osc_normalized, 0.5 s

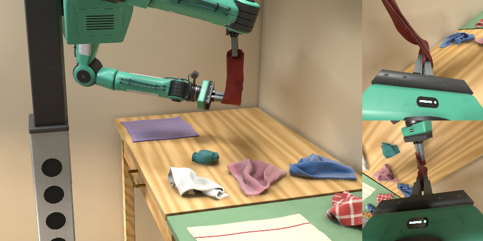R 577 111 494, 5 -5 -100, 47 88 -2, 6. L 565 112 317, 88 -46 -10, -43 -69 -58, 4. Base. Camera -136 -1748 846, 25 92 -30, 97 -26 0

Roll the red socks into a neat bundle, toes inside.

[0.000, 0.003, -0.037, 0.024, 0.026, 0.012, 0.90, -0.001, -0.005, 0.000, 0.467, -0.250, -0.042, 0.95, 0.000, 0.000, 0.000]
